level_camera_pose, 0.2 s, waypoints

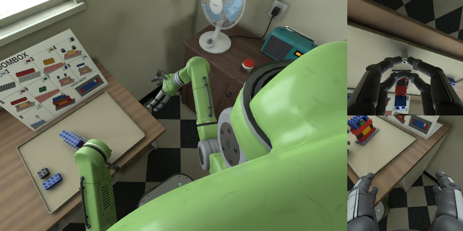R -89 622 435, -71 71 4, 6 0 100, 126, tips 18 -74 146, 18 74 147, -18 74 147, -18 -74 147. L -317 695 155, -35 92 18, -47 -1 -88, 9, tips 18 11 146, 18 -14 145, -18 -6 145, -18 4 145. Base. Camera 1534, 0 89 46, 100 0 0
R478655359429571504506500600126t500500500i500500500m500500500r500500500 L421674289465592518453499412009t500500500i500500500m500500500r500500500 B500500500

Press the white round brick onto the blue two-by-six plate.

Rt499501501 L419667290465592518453499412000t500475486i500535479m500533476r500466476
